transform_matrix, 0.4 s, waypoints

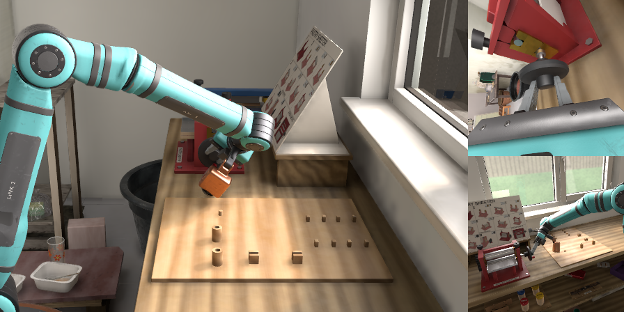R 398 575 864, -70 46 -55, 70 30 -64, 32. Base. Camera 994 -901 1459, -32 88 -35, 94 35 2
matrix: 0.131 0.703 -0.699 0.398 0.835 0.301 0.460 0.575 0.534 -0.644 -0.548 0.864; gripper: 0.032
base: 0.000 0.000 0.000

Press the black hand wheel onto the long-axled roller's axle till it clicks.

matrix: 0.132 0.703 -0.699 0.390 0.834 0.302 0.461 0.592 0.535 -0.644 -0.546 0.863; gripper: 0.000
